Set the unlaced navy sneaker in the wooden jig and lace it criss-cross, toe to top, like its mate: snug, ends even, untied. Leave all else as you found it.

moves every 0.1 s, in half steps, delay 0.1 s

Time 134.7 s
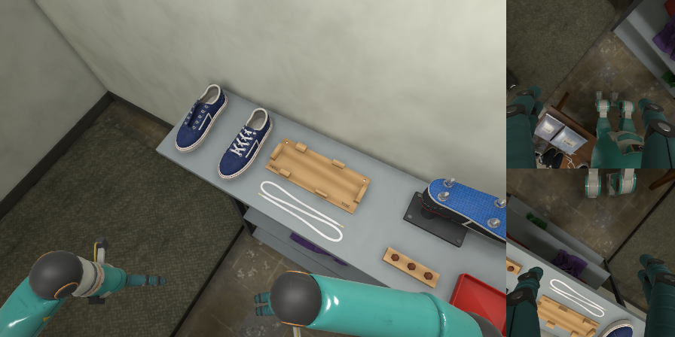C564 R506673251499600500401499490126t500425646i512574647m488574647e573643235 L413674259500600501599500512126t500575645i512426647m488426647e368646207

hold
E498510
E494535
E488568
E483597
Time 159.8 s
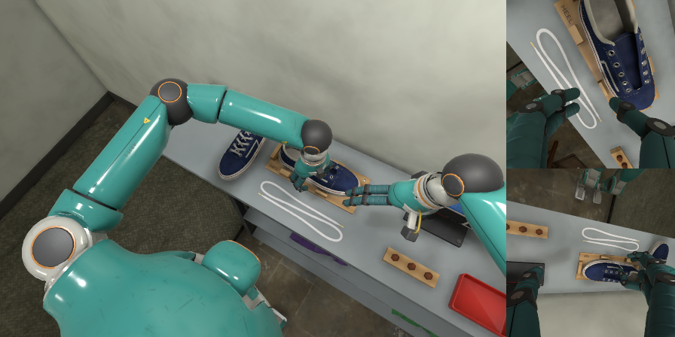C564 R556667294474596513408471527126t500425646i512574647m488574647e589613212 L522696329503600500593497537032t500530646i512481647m488481647e449618341

R492586439510488512500 L503504486501536502500t500487500i500506500m500506500
R486582433512490511500 L504504483501536502500t500487500
R482576431511492510500 L505504485500536500500t500493497i500508497m500508497
R480564432511492510500 L505504485500536500500t500497500i500501500m500501500
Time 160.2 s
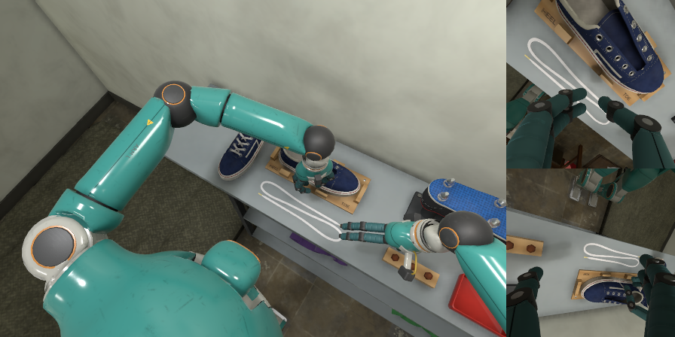C564 R555683282466592517409463518126t500425646i512574647m488574647e590617201 L523697326503600500599497514013t500517646i512487647m488487647e451619341

R479552437510492508500 L503504486500536500500t500498500
R482538452506494506500 L503504486502536499500
R488524470505498504500 L504504483502536499500
R493512485 L505504485501538502500
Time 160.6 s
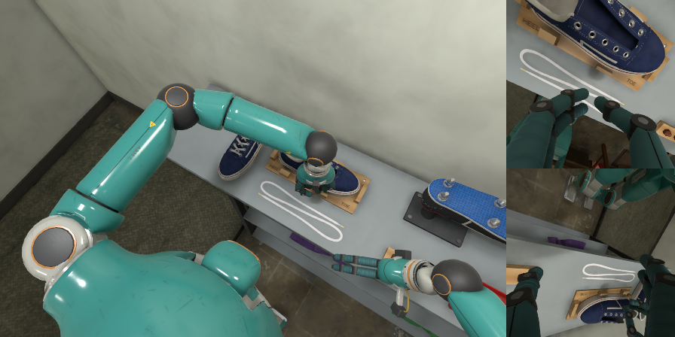C564 R550695268459589521410457510126t500425646i512574647m488574647e588617187 L524698322503600500599497483007t500513645i512489647m488489647e452620340

L505504485501538502500
L505504485500536500500
L503504486500536500500
L503504486500536500500
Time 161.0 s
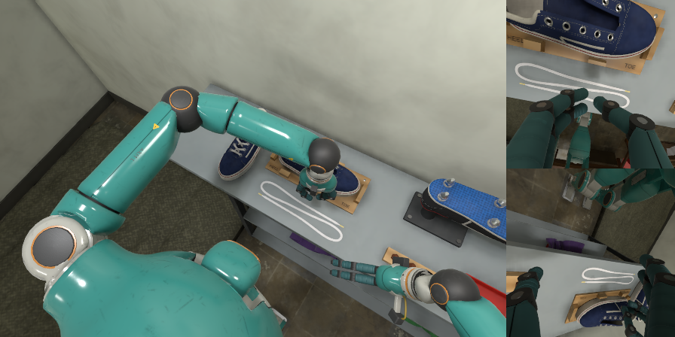C564 R549696267459588522411456510126t500425646i512574647m488574647e587617187 L525699319502600500590498456006t500512645i512489647m488489647e454621338

L504504483500536500500
L504504483500536500500
L505504485500538500500
L505506485500538500500
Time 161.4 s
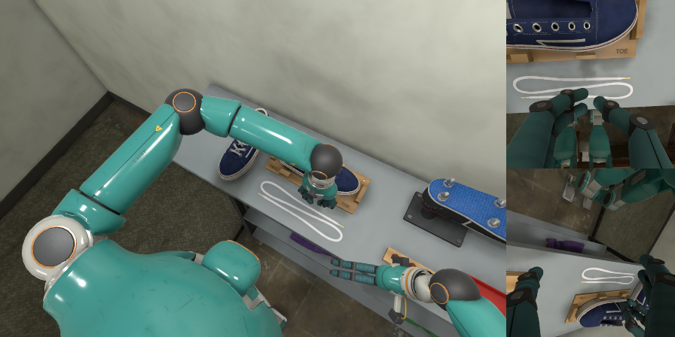C564 R549696267459588522411456510126t500425646i512574647m488574647e587617187 L525699316502600500577498436006t500512645i512489647m488489647e456622338

L505506485503536501500
L503504486503536501500
L503502486500536500500
L505504485500536500500
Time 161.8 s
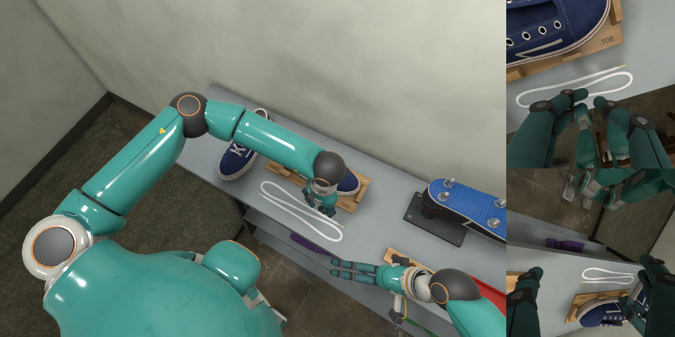C564 R549696267459588522411456510126t500425646i512574647m488574647e587617187 L526700313502600500553500415006t500512645i512489647m488489647e458623336

L504506483500536500500
L504506483500538500500
L505506485500538500500
L505510485500536500500
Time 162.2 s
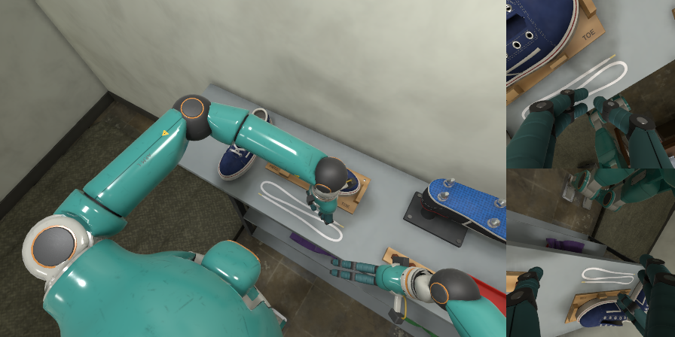C564 R549696267459588522411456510126t500425646i512574647m488574647e587617187 L527702309502600500528500404006t500512645i512489647m488489647e460624335

L503514486500536500500
L503520486500536500500
L505522485500536500500
L505524485500536500500
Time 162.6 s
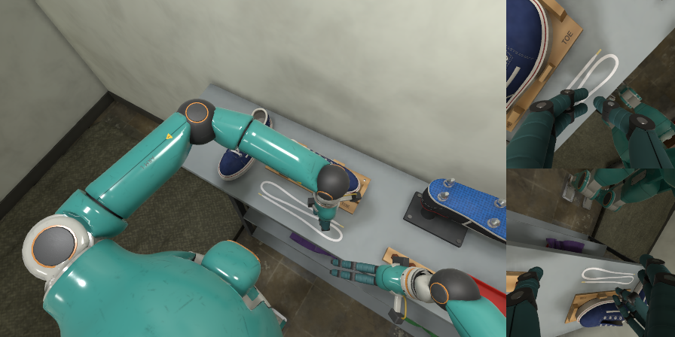C564 R549696267459588522411456510126t500425646i512574647m488574647e587617187 L528705306501600500501500400006t500512645i512489647m488489647e462626333

L505524485500536500500
L505524485500538500500
L505524485500538500500
L503524486500536500500
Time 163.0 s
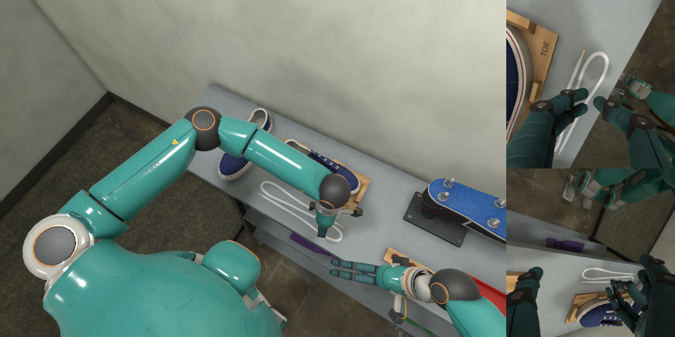C564 R549696267459588522411456510126t500425646i512574647m488574647e587617187 L529710303501600500477500403006t500512645i512489647m488489647e463629331

L503524486500536500500
L503522486500534500500
L503518486502528499500
L504514491502520499500
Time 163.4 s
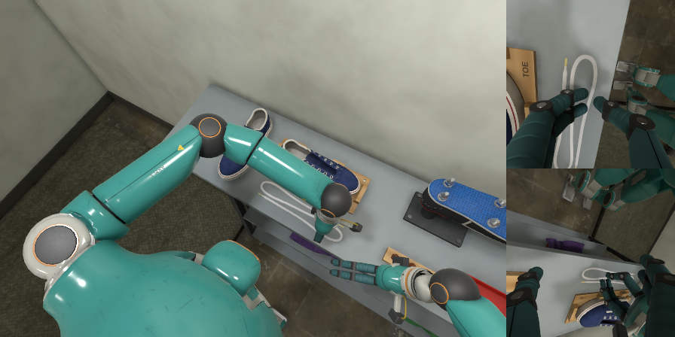C564 R549696267459588522411456510126t500425646i512574647m488574647e587617187 L530715300501600500449500414006t500512645i512489647m488489647e466633329

L501510494500514500500
hold
L500500500500502500500
hold
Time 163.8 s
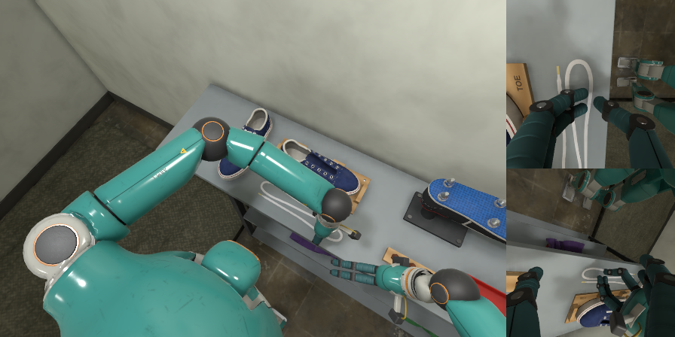C564 R549696267459588522411456510126t500425646i512574647m488574647e587617187 L530717299501600500442501419006t500512645i512489647m488489647e466633328

hold
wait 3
L500506500
L500514500
L500522500
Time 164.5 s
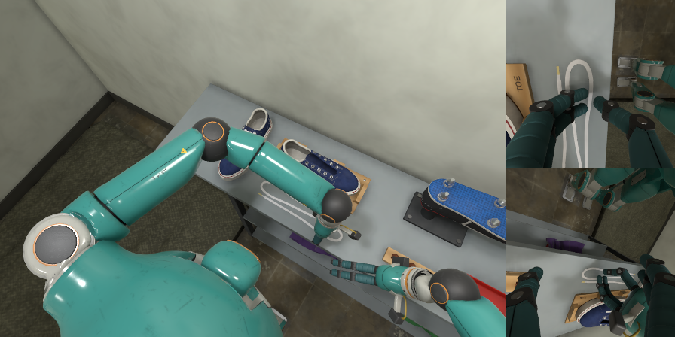C564 R549696267459588522411456510126t500425646i512574647m488574647e587617187 L530718299501600500442501419006t500512645i512489647m488489647e466634328

L500524500
L500522500
L502520499
L502514499
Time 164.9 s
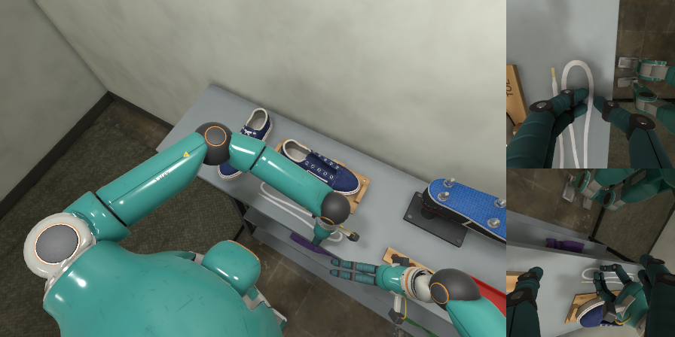C564 R549696267459588522411456510126t500425646i512574647m488574647e587617187 L530723299501600500442501419006t500512645i512489647m488489647e467637327

L500508500
hold
Li500499500m500499500
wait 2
Lt500496500i500505500m500505500
hold
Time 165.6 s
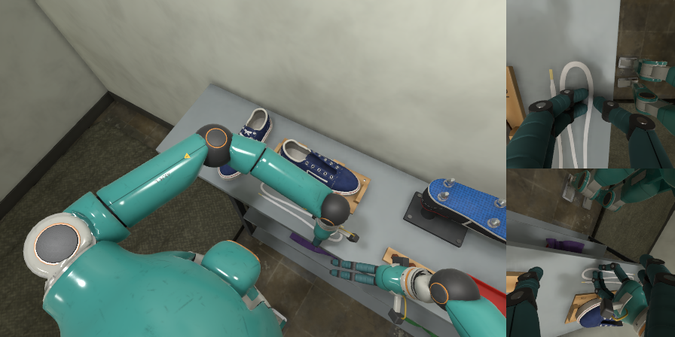C564 R549696267459588522411456510126t500425646i512574647m488574647e587617187 L530723299501600500442501419006t500512645i512489646m488489646e467637326

Lt500496500
Lt500496500i500505500m500505500
Lt500498499i500501499m500501499
Lt500495498i500504498m500504498
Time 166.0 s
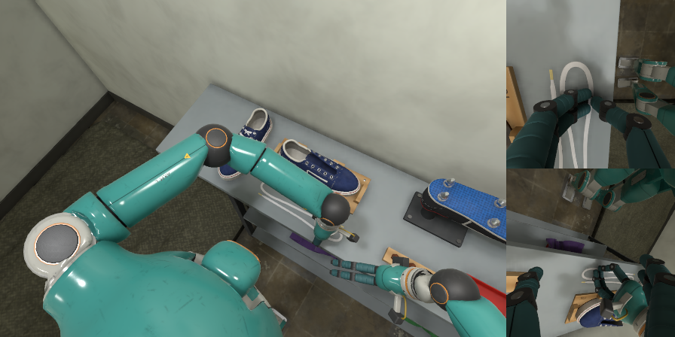C564 R549696267459588522411456510126t500425646i512574647m488574647e587617187 L530723298501600500442501419000t500508645i512494647m488494646e467637327

Lt500493497i500505498m500505498
hold
hold
hold
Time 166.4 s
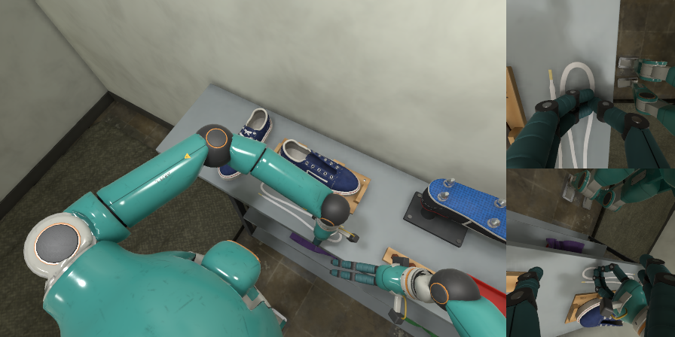C564 R549696267459588522411456510126t500425646i512574647m488574647e587617187 L530724299501600500442501419000t500505644i512496646m488496645e467638326

L498502501500496500500
L498504501500490500500
L496504500501482502500
L493502500501474502500
L490502499500468500500
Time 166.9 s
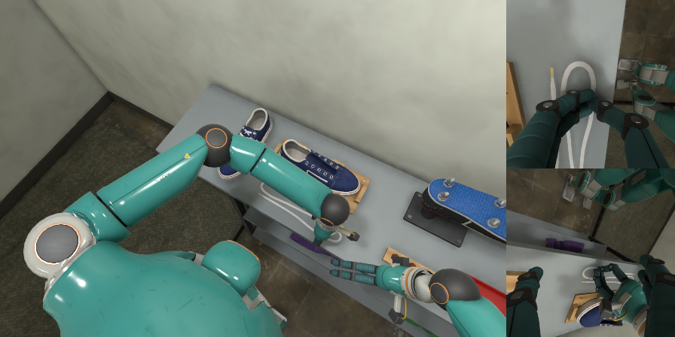C564 R549696267459588522411456510126t500425646i512574647m488574647e587617187 L530724298501600500450501413000t500504644i512497646m488496646e466638327

L488504500500464500500e494494506
L490504499498464501500
L490502499498462501500
L490502499500462500500
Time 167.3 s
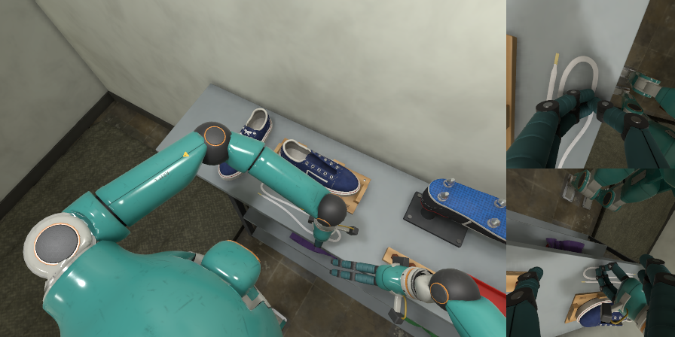C564 R549696267459588522411456510126t500425646i512574647m488574647e587617187 L528724298501600500470500405000t500504644i512497646m488496645e466637327

L490504499500462500500
L490502499500464500500
L490502499501464502500
L490504499501462502500
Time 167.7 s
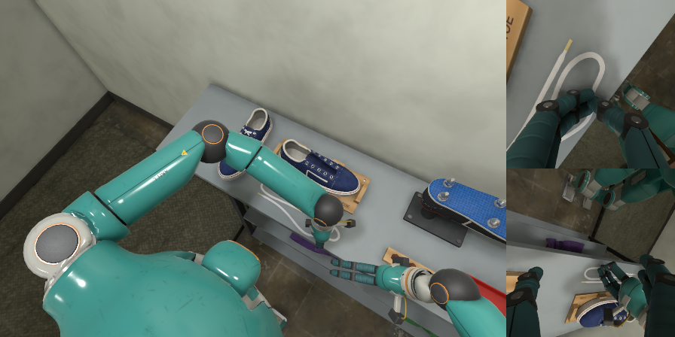C564 R549696267459588522411456510126t500425646i512574647m488574647e587617187 L526724298501600500500500400000t500505644i512497646m488496645e464637329

L490502499498462501500
L488502500498464501500
L485502502500468500500
L481502507500474500500
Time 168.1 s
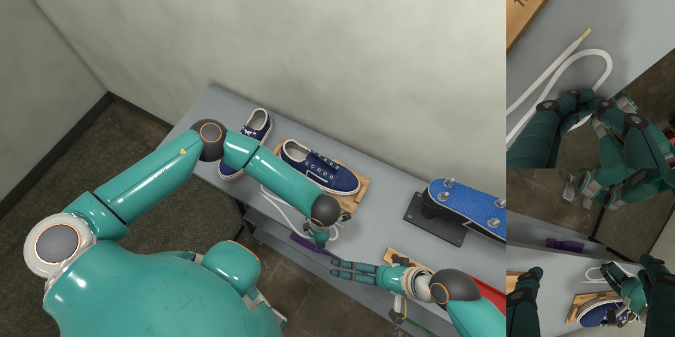C564 R549696267459588522411456510126t500425646i512574647m488574647e587617187 L525724298501600500527499404000t500505644i512497646m488496645e463637330

L474502512500480500500
L469502518
L465502523501494502500
L465502523501492502500
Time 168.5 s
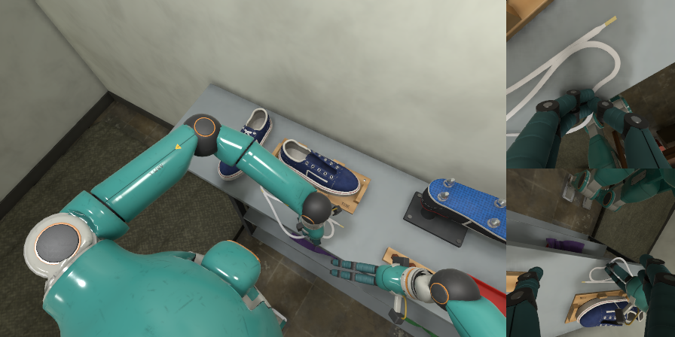C564 R549696267459588522411456510126t500425646i512574647m488574647e587617187 L519724301501600500538500407000t500505644i512497646m488497645e458636335

L466502521500490500500
L468502520498482501500
L470502519498474501500
L473502517500468500500
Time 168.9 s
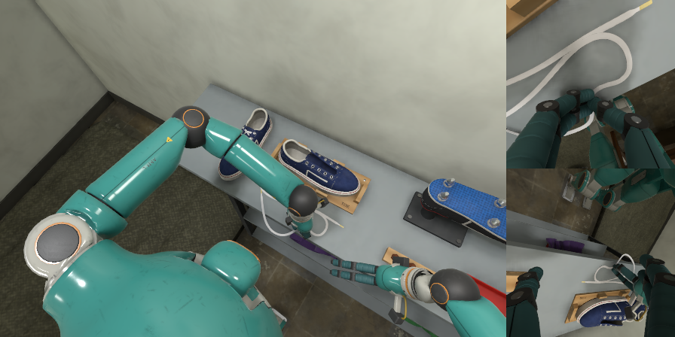C564 R549696267459588522411456510126t500425646i512574647m488574647e587617187 L512724305501600500547499412000t500505644i512497646m488497645e451635339

L475502516500466500500
L478502514500466500500
L479502511501470502500
L484502508501478502500
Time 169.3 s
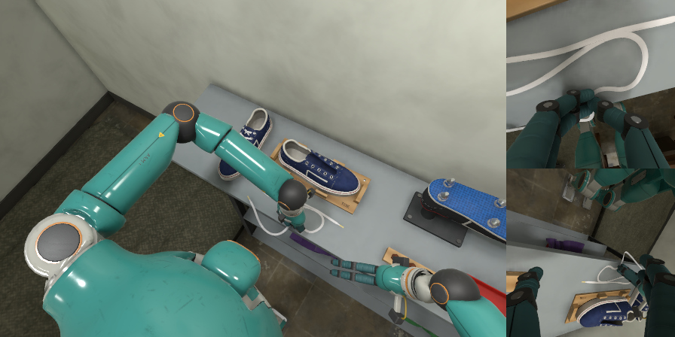C564 R549696267459588522411456510126t500425646i512574647m488574647e587617187 L507724308501600500567499426000t500505644i512497646m488497645e446635342

L490502506500486500500
hold
hold
hold
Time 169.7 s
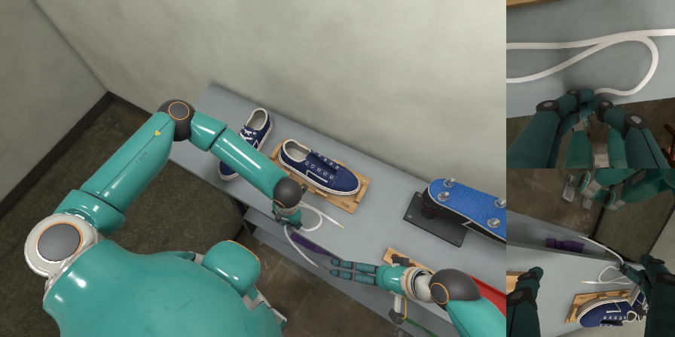C564 R549696267459588522411456510126t500425646i512574647m488574647e587617187 L505724309501600500573499432000t500505644i512497646m488497645e445635343

hold
hold
Rt500500498i500497499m500497499
Rt500508503i500485504m500485504
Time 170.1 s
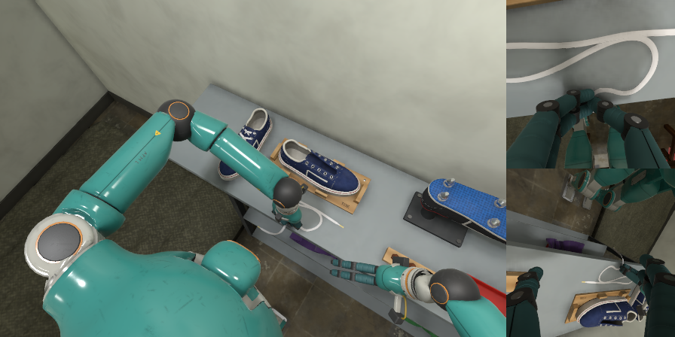C564 R549696267459588522411456510126t500425646i512574647m488574647e587617187 L505724309501600500573499432000t500505644i512497646m488497645e445635343

Rt500514505i500476506m500484504
Rt500516505i500476505m500483503
Ri500476503m500488501
Ri500476501m500491500
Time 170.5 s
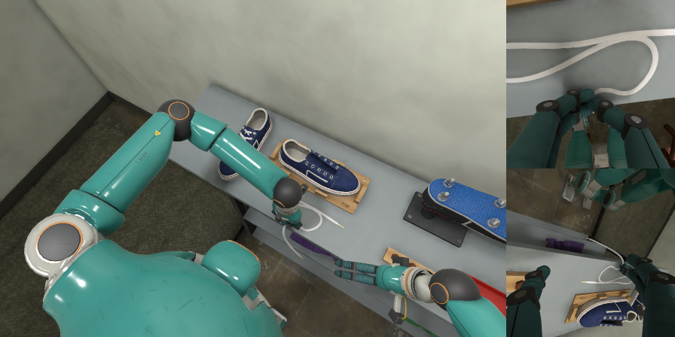C564 R549696267459588522411456510098t500439650i512551652m488556650e587617187 L505724309501600500573499432000t500505644i512497646m488497645e445635343

Rt500506500i500476499m500492499
Rt500506500i500476497m500492499
Rt500508499i500477495m500493498
Rt500509499i500477494m500493498
